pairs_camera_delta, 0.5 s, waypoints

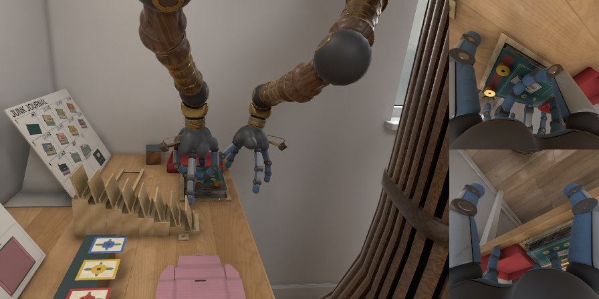R 58 90 1086, -26 94 22, -89 -14 -44, 195, tips 0 -110 179, 110 0 179, 0 116 176, -110 0 179. L -88 94 983, -1 90 43, -100 -5 7, 0, tips 0 9 162, 115 0 177, 0 -5 162, -115 0 177. Base. Camera 434, 6 -95 -30

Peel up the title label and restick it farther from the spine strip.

R: position x=-2 y=+16 z=+2 rotation rx=+1.7 ry=+2.7 rz=-5.3 grip=-5 thumb thumb_x=+0 thumb_y=+0 thumb_z=+0 index index_x=+1 index_y=+0 index_z=+0 middle middle_x=+1 middle_y=-53 middle_z=+10 ring ring_x=+0 ring_y=+0 ring_z=+0 | L: position x=+0 y=-8 z=-3 rotation rx=+0.1 ry=+0.0 rz=+0.0 thumb thumb_x=+0 thumb_y=-13 thumb_z=-12 index index_x=+1 index_y=+0 index_z=+0 middle middle_x=+0 middle_y=+19 middle_z=-17 ring ring_x=-1 ring_y=+0 ring_z=+0 | base forward=+0 left=+0 turn_left=+0.0
